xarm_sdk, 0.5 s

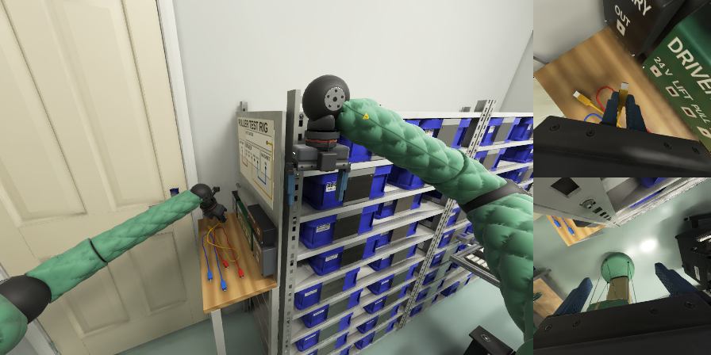R 510 -188 1269, 0 0 -100, 0 -100 0, 110. L 935 81 961, 40 -31 -87, -61 -79 0, 14. Camera 156 -16 1455, 93 -15 -34, -16 -99 0
right.set_servo_cartesian([509.5, -188.2, 1268.9, 180.0, 0.1, 0.0])
right.set_gripper_position(850)
left.set_servo_cartesian([934.8, 80.7, 960.7, -180.0, -30.0, -37.7])
left.set_gripper_position(108)

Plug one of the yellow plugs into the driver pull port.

right.set_servo_cartesian([509.6, -188.3, 1268.8, 180.0, 0.1, 0.0])
left.set_servo_cartesian([875.4, 51.0, 960.3, -180.2, -30.0, -66.4])
left.set_gripper_position(0)
